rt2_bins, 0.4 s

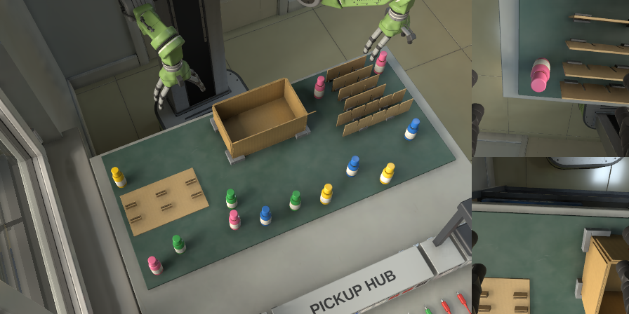R 338 -197 186, 0 0 -100, 0 100 0, 126, tips 18 -74 147, 18 74 147, -18 74 147, -18 -74 147. L 500 490 186, 0 0 -100, 0 -100 0, 126, tips 18 74 147, 18 -74 147, -18 -74 147, -18 74 147. Base. Camera 1349 -439 1647, -43 18 -88, 46 89 -4

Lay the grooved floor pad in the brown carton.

0 128 127 128 128 129 128 0 128 128 128 128 128 128 128 128 128 128 128 128 128 127 129 128 129 128 0 128 128 128 128 128 128 128 128 128 128 128 128 160 81 114
